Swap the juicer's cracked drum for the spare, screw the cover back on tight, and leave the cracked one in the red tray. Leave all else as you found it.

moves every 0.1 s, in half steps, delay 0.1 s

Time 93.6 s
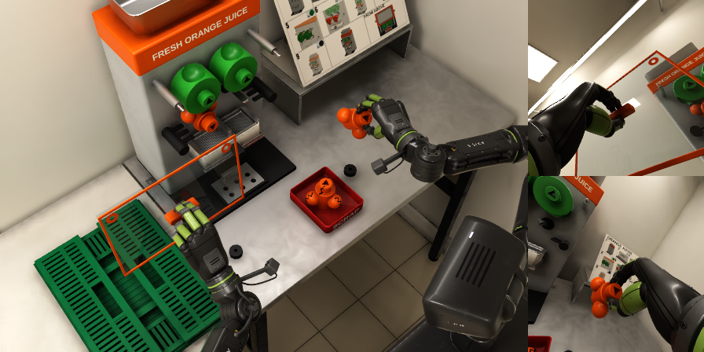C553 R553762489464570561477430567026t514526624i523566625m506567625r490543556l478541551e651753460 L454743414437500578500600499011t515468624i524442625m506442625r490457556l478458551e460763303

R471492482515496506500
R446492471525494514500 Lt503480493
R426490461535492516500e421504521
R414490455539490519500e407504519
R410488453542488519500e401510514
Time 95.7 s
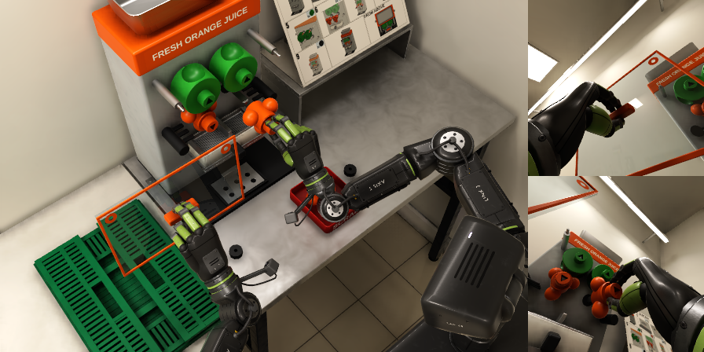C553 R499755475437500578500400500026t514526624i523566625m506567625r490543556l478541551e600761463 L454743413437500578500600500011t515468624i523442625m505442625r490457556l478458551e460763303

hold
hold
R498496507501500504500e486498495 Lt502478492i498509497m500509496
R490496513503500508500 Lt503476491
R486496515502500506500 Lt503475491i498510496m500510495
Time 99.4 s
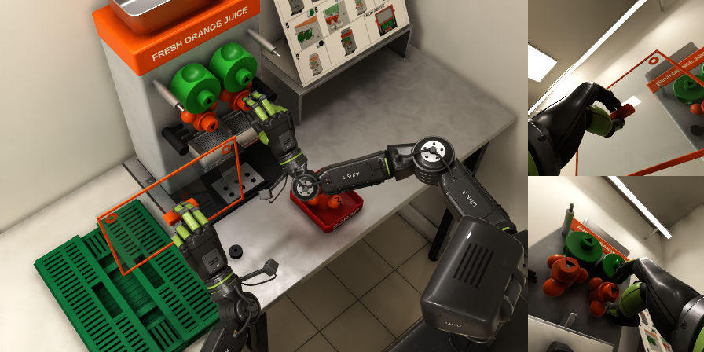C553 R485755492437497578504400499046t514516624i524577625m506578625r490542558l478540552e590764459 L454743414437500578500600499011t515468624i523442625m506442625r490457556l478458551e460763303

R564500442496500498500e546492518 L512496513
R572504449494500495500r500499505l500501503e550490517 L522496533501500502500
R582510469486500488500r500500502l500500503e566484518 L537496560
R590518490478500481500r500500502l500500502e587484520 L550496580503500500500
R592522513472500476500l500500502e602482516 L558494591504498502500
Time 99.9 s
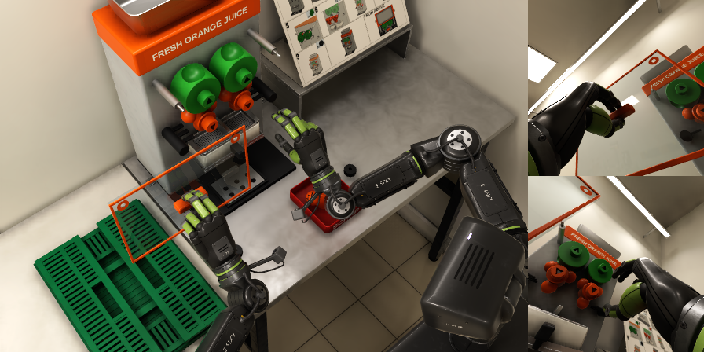C553 R505757478437507578497400507055t515512624i524582625m506582625r490540565l478539558e604760464 L459743423437500578500600500011t515468624i523442625m506442625r490457556l478458551e459762312

R592524529467500472500e612480509 L561494592
R591524535466500471500e614480500 L558496591502500503500
R589526536466500471500e616482491 L557496590502500503500
R586528538464500469500e611482482 L556496588504498502500
R583530538463500467500 L552496586504498502500
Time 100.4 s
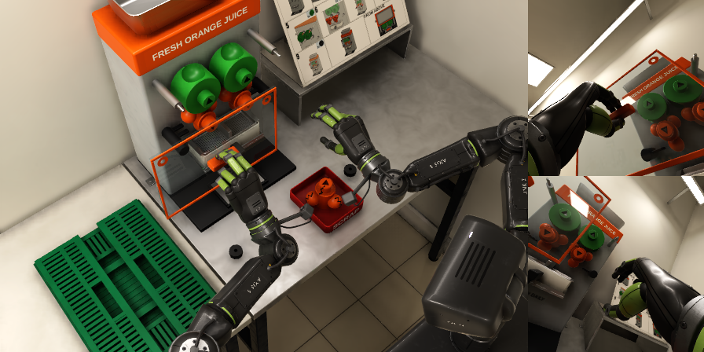C553 R530767486445546569472411537055t515512624i524582625m506582625r490540566l478539560e634755465 L475743449437497577498600503011t515468624i523442625m506442625r490457556l478458551e462761344

R576534535460498467500 L540494577
R566538531459498465500 L529494568e537498563
R551544525458500464500 L516496558501502502500e533496550
R535548516458500464500 L508496551
R517552510456500465500 L501496542
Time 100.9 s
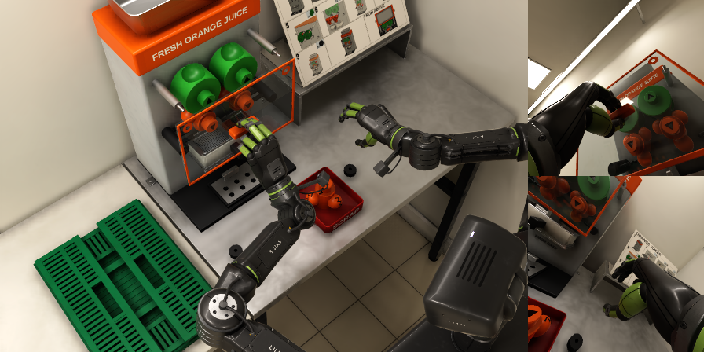C553 R548779495465583544448444565055t515512624i524582625m506582625r490540566l478539560e655752458 L484742469436495577497600504011t515468624i523442625m506442625r490457556l478458551e473762365

R508558507456500465500e466472505 L502498533
R501558504458500464500 L502496516
R496560501460500467500
R494566499468500474500
R496568498477500482500
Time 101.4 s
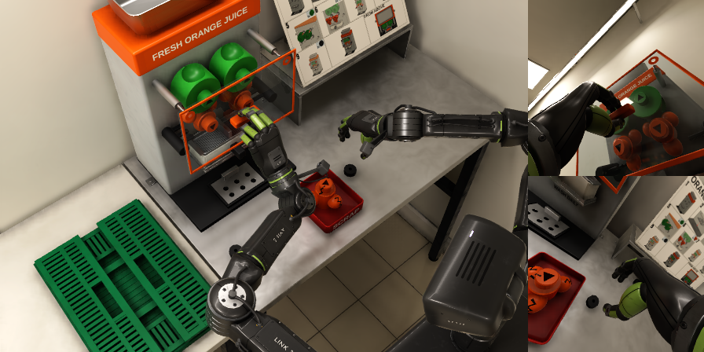C553 R551795496492599511438487577055t515512624i524582625m506582625r490540566l478539560e646746460 L485743475436495577497600504011t515468624i523442625m506442625r490457556l478458551e477763371

R500556497488500491500
R500536497
R500516497
hold
hold
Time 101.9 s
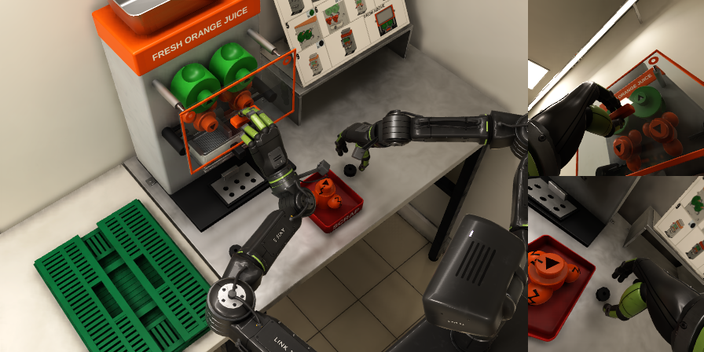C553 R551808496500600500437500578055t515512624i524582625m506582625r490540566l478539560e642750462 L485743475437495577497600504011t515468624i523442625m506442625r490457556l478458551e477763371

R500498497
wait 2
R499496496 L499496496
R498496494 L498496494t502479493m500507497
R496496495
L498496494
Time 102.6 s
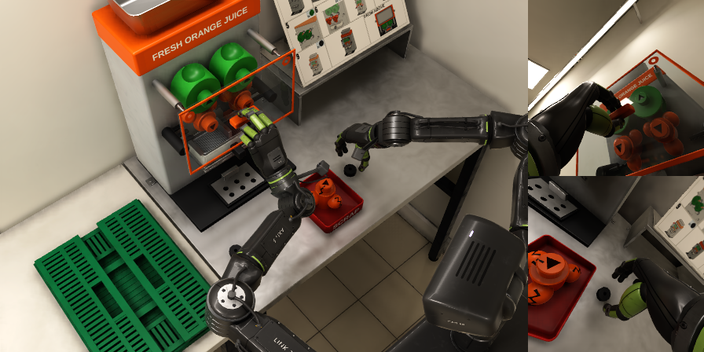C553 R550808495500600500437500578055t515512624i524582625m506582625r490540566l478539560e642750462 L485743475437495577497600504011t515468624i523442625m506442625r490457556l478458551e477763371

hold
hold
L497496502502498499500t502481493i499508497
L495496506503498498500
L493496508504498499500
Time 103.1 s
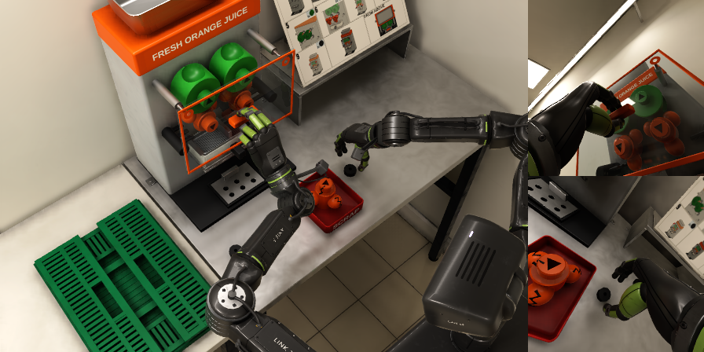C553 R550808495500600500437500578055t515512624i524582625m506582625r490540566l478539560e641750462 L484743476436495576497600505011t514468624i524442625m506442625r490457556l478458551e477763371

L492496506504498499500
L494496505t503479493m499508496
L494496505
hold
L497494500
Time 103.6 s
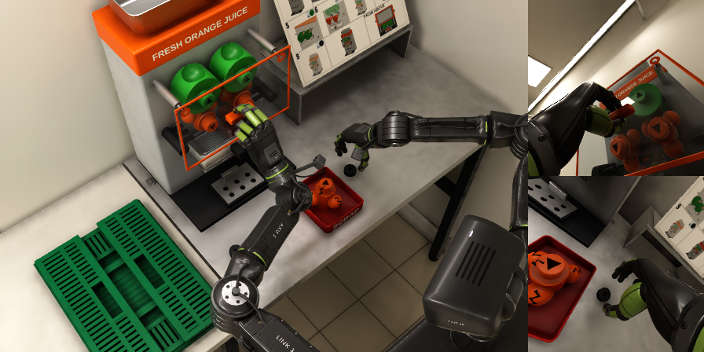C553 R550808495500600500437500578055t515512624i524582625m506582625r490540566l478539560e641750462 L482743478435494576498600507011t514468624i524442625m506442625r490457556l478458551e479764373

L498494497
hold
L498498494
L498500497
L500500500
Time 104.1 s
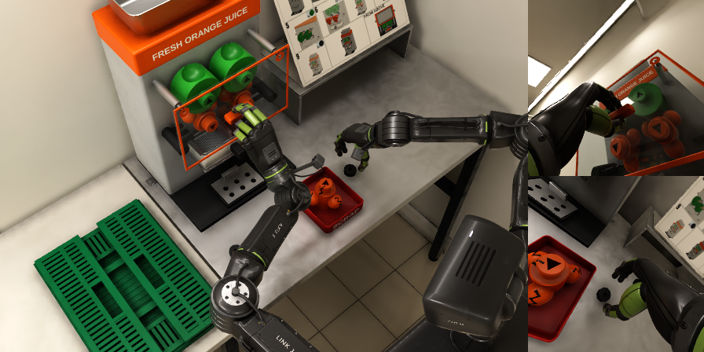C553 R550808495500600500437500578055t515512624i524582625m506582625r490540566l478539560e641750462 L481743478435494576498600507011t514468624i524442625m506442625r490457556l478458551e479764373

L503498500
hold
L500494497
hold
L498494497
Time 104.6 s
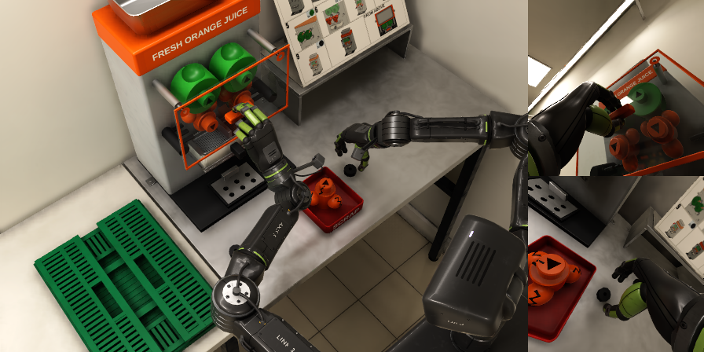C553 R550808495500600500437500578055t515512624i524582625m506582625r490540566l478539560e641750462 L482743479435494576498600506011t514468624i524442625m506442625r490457556l478458551e480764374

Le502496503
hold
hold
hold
L496496501
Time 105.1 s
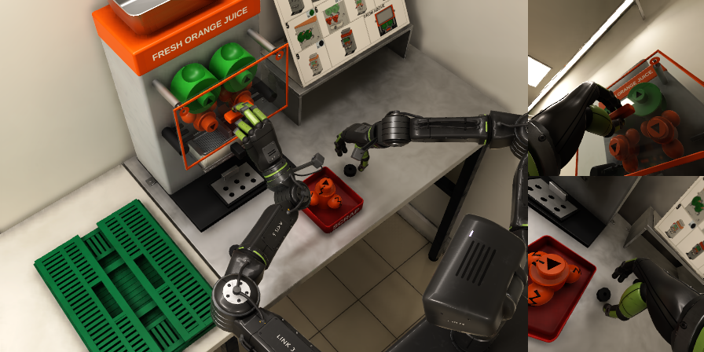C553 R550808495500600500437500578055t515512624i524582625m506582625r490540566l478539560e641749462 L481743479435494576498600507011t514468624i524442625m506442625r490457556l478458551e480764374

L494496505
L492496506
L492496506
L490496507
L492496506
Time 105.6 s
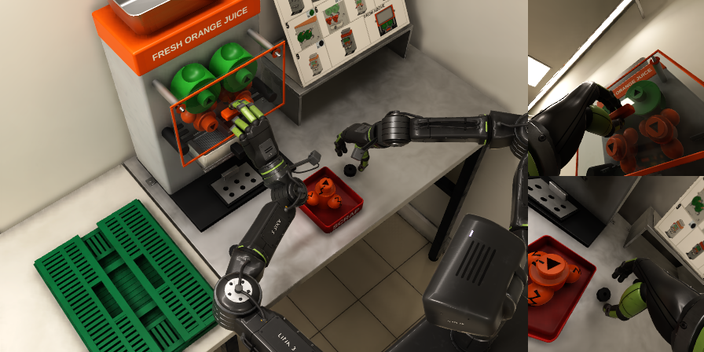C553 R550808495500600500437500578055t515512624i524582625m506582625r490540566l478539560e641749462 L479743481435494576498600507011t514468624i524442625m506442625r490457556l478458551e480764375

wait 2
Lt503478492
hold
Lt503483495i499506498m500506498
Lt501494498i500502499m500502499
L499496498500500500500t500501500i500499500m500499500
Lt500503500i500497500m500497500
Lt500504500i500494500m500494500
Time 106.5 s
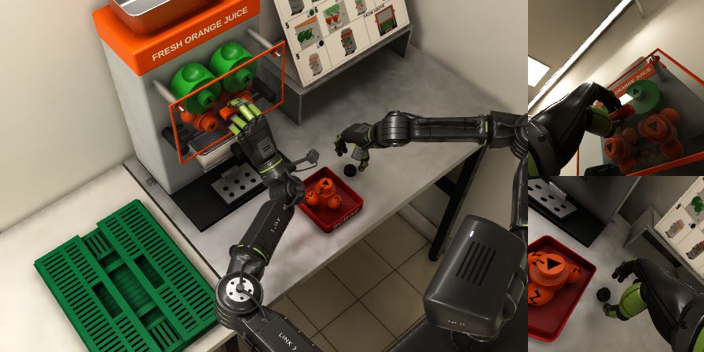C553 R550808495500600500437500578055t515512624i524582625m506582625r490540566l478539560e641749462 L479743482435494576498600506014t514470624i524442625m506441625r490457556l478458551e481764375

Lt500516499i500482500m500482500r500502504l501502502
L499500496t501522499i500480500m500480500r500501504l500501503
L510500483t501523499r500502507l501502506
L523500468t501510500i500492500l500501505e490496490
L538500447499500498500t500498500r500500504l500501502e483490480
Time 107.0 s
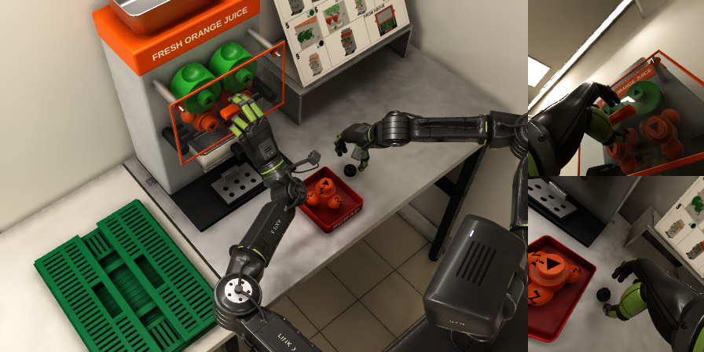C553 R550808495500600500437500578055t515512624i524582625m506582625r490540566l478539560e641749462 L479743481435494576498600506055t515491624i524421625m506421625r490459560l478460554e480764375

Re497494500 L545504429496500495500t500494501r500500502l500500502e476492468
L532518419485502486500r500500502e464498455
R499498496 L509534416470502477500r500500502e457494439
L485548416462502469500t500499500r500500502l501500501e456496431
L471556422456502465500e458496424
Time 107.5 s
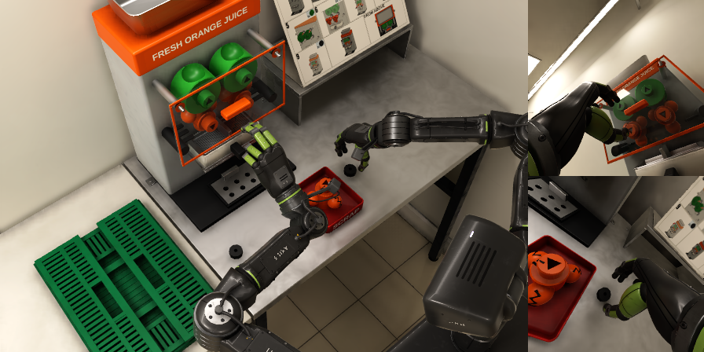C553 R550808495500600500437500578055t515512624i524582625m506582625r490540566l478539560e641749462 L487749461437514576511599491055t515488624i524419625m506419625r490459565l478461558e472762364

L467558425454502465500l500500501
L469560428453502463500
L472554436453502463500
L474560445453502463500e484486442
L478562457454500462500e488484454
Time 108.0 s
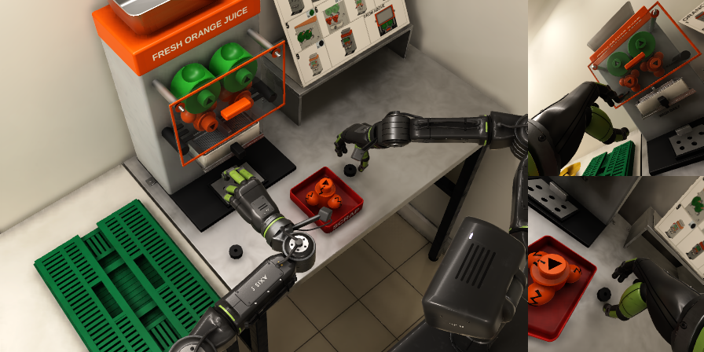C553 R550808495500600500437500578055t515512624i524582625m506582625r490540566l478539560e641749462 L479768442452564560540577450054t515488624i524419625m506419625r490459566l478461559e462761343

L480562467454500462500
L484564479454500462500
L490566490454500462500
L493570498454500462500
L495570504456502465500
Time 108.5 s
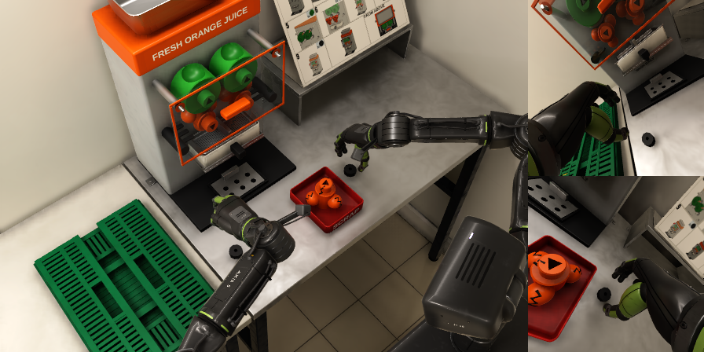C553 R550808495500600500437500578055t515512624i524582625m506582625r490540566l478539560e641749462 L475785435477593528559536428054t515488624i524419625m506419625r490459566l478461559e461760337

L498572504466500471500e505514526
L498574501474500479500e505514524
L499560498487500490500
L500544497
L500520497500500500500
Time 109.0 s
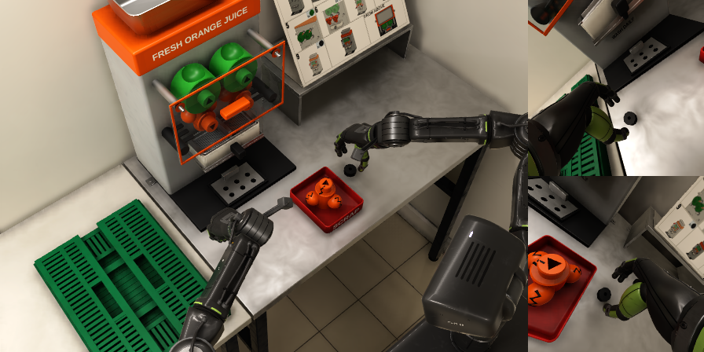C553 R550808495500600500437500578055t515512624i524582625m506582625r490540566l478539560e641749462 L475806435500600500562500422054t515488624i524419625m506419625r490459566l478461559e462764343

L500506497
hold
hold
hold
hold
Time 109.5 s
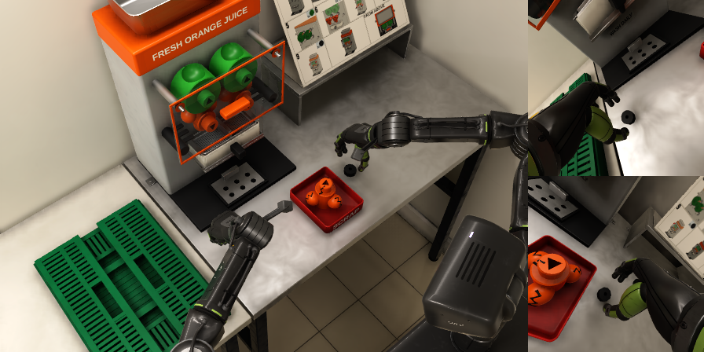C553 R550808495500600500437500578055t515512624i524582625m506582625r490540566l478539560e641749462 L475808435500600500562500422054t515488624i524419625m506419625r490459566l478461559e462765343

hold
hold
R500512497 L500514500
R499528498 L498530501
R499538498 L497538500
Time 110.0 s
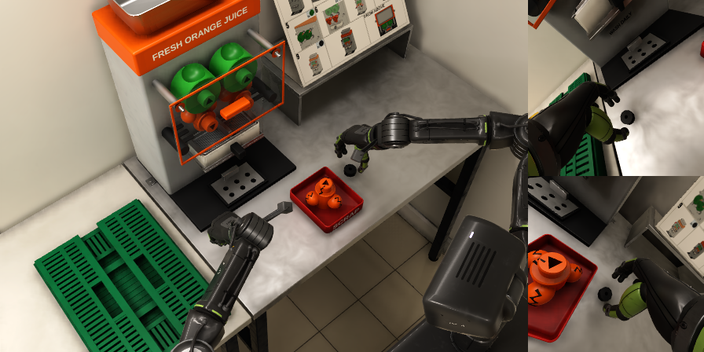C553 R550810495500600500437500578055t515512624i524582625m506582625r490540566l478539560e641749462 L475810435500600500562500422054t515488624i524419625m506419625r490459566l478461559e462766343

R499536498 L499536498
R500532497 L500530497
R500522497 L500524497
R502512499 L500512497
hold
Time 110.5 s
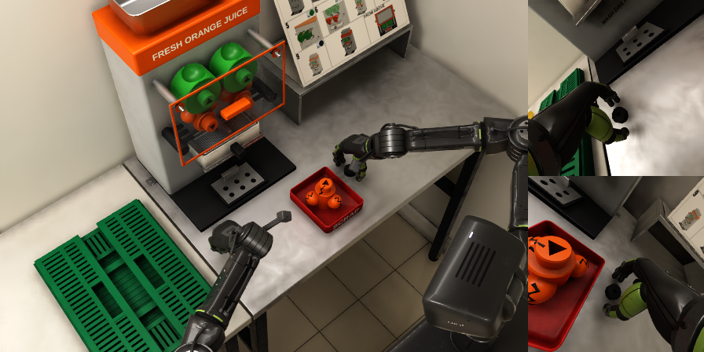C553 R550819495500600500437500578055t515512624i524582625m506582625r490540566l478539560e640753463 L475819435500600500562500422054t515488624i524419625m506419625r490459566l478461559e462771343

L502498499
R500496497
hold
hold
hold
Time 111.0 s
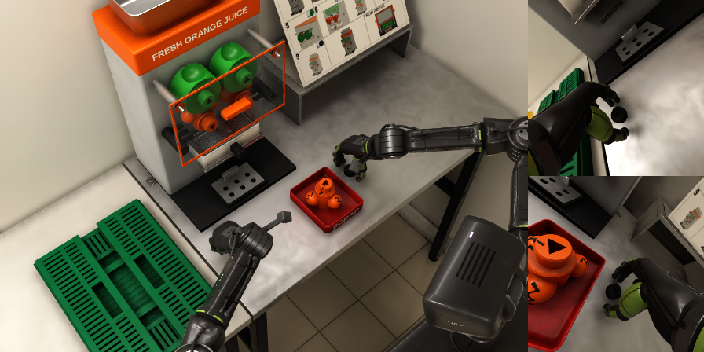C553 R550819495500600500437500578055t515512624i524582625m506582625r490540566l478539560e640754464 L475819435500600500562500422054t515488624i524419625m506419625r490459566l478461559e462771343

L500498500
hold
hold
hold
Rt500512500i500488500m500488500 Lt500488500i500512500m500512500
